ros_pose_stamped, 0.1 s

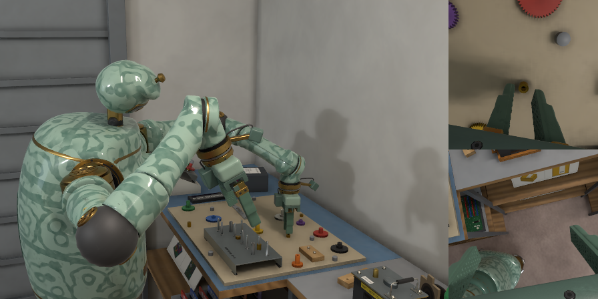R 399 -293 316, 39 14 -91, 34 -94 0, 110. L 567 271 43, 0 0 -100, 9 -100 0, 23. Base. Camera 361 -1271 680, 0 97 -24, 100 0 0
right_pose: {position: {x: 0.3988, y: -0.2928, z: 0.3158}, orientation: {x: -0.963, y: -0.169, z: -0.207, w: 0.035}}
right_gripper: {position: 0.1100}
left_pose: {position: {x: 0.5672, y: 0.2705, z: 0.0432}, orientation: {x: -0.999, y: -0.046, z: -0.002, w: 0.000}}
left_gripper: {position: 0.0227}
base: {forward: 0.0000, left: 0.0000, turn_left: 0.000}

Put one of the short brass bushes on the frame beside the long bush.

right_pose: {position: {x: 0.3989, y: -0.2930, z: 0.3157}, orientation: {x: -0.963, y: -0.169, z: -0.207, w: 0.035}}
left_pose: {position: {x: 0.5686, y: 0.2710, z: 0.0266}, orientation: {x: -0.999, y: -0.046, z: -0.002, w: 0.000}}
base: {forward: 0.0000, left: 0.0002, turn_left: 0.000}
